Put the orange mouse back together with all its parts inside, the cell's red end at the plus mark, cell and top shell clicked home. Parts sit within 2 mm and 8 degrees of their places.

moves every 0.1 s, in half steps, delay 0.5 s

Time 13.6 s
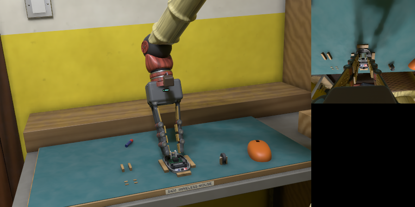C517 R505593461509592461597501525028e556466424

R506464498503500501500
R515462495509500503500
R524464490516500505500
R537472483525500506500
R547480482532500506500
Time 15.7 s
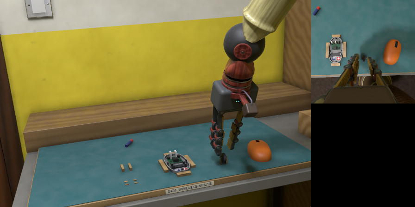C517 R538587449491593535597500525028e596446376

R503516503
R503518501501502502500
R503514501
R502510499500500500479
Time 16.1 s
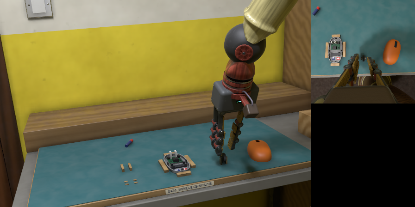C517 R538588449491593536597500525028e596446376

R502506499
hold
R504498499
hold
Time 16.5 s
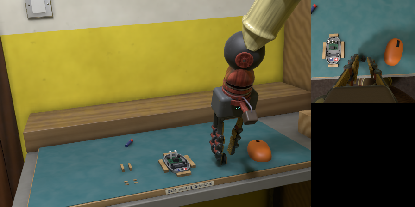C517 R538592450491593536597500524028e594448378

hold
R502498499
hold
hold
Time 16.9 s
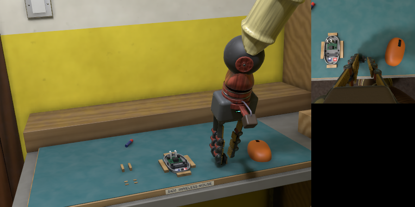C517 R538593450491593536597500525023e594449379

R502492499
R502484499500500500497
R502474499
R502470499
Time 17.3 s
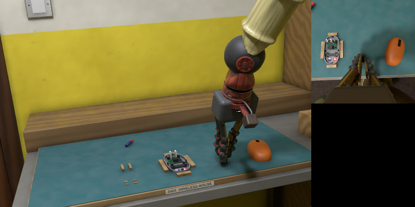C517 R538593450491593536597500525007e594449379

R492468503
R479472507
R460480513
R439488519
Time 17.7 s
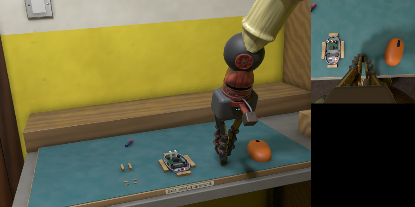C517 R538590450491593536597500525007e595447378

R418496526
R406500527500500500500
R413502525
R431502521500500500500
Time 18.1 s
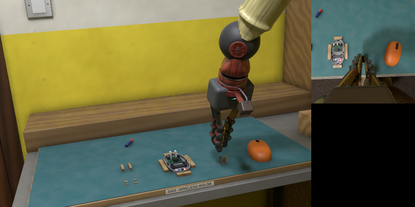C517 R533585451491593536597500525007e594446378

R456500513
R475498506
R491496503
hold
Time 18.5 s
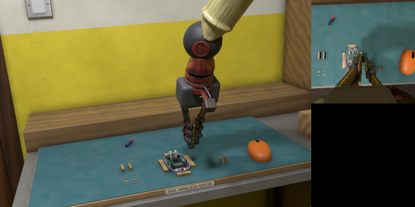C517 R514586457493593535597498524007e581449387

R502496499
hold
hold
R502498499
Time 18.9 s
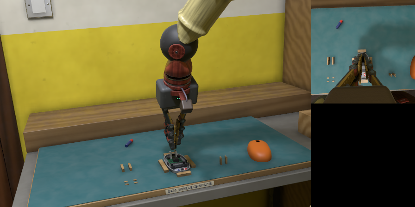C517 R506586459493593535597498524007e575451390

R500502500
R499504498498498501500
R501508497
R503510497
R502512499
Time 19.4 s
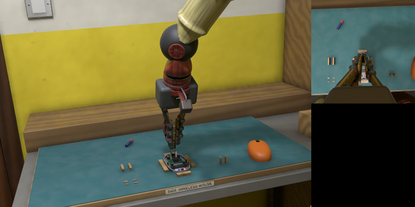C517 R506586459492593535597499524007e575451390

R502510499
R504508499
R504504499
R502502499
